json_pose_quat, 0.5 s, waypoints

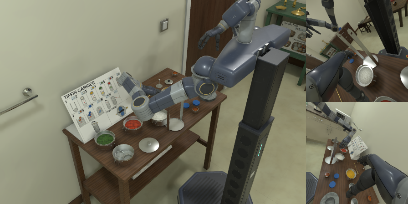R 376 -287 369, -4 31 -95, 50 83 24, 96, tips 15 -12 123, 21 106 124, 4 106 125, -13 107 122, -28 104 102. L 430 174 170, -9 -14 -99, 55 82 -17, 96, tips 15 29 113, 21 -122 113, 4 -122 115, -13 -123 111, -29 -119 90. Base. Camera -496 1176 1255, 53 -58 -62, -74 -68 0
{"right": {"position": [0.376, -0.287, 0.369], "rotation": [0.061, -0.251, -0.955, -0.144], "gripper": 0.096, "thumb": [0.015, -0.012, 0.123], "index": [0.021, 0.106, 0.124], "middle": [0.004, 0.106, 0.125], "ring": [-0.013, 0.107, 0.122], "little": [-0.028, 0.104, 0.102]}, "left": {"position": [0.430, 0.174, 0.170], "rotation": [0.025, -0.289, -0.954, 0.080], "gripper": 0.096, "thumb": [0.015, 0.029, 0.113], "index": [0.021, -0.122, 0.113], "middle": [0.004, -0.122, 0.115], "ring": [-0.013, -0.123, 0.111], "little": [-0.029, -0.119, 0.090]}, "base": [0.000, 0.000, 0.000]}

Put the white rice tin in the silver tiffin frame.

{"right": {"position": [0.376, -0.288, 0.369]}, "left": {"position": [0.420, 0.114, 0.102], "rotation": [0.035, -0.454, -0.890, 0.033], "thumb": [0.014, 0.029, 0.113], "ring": [-0.013, -0.124, 0.111]}}
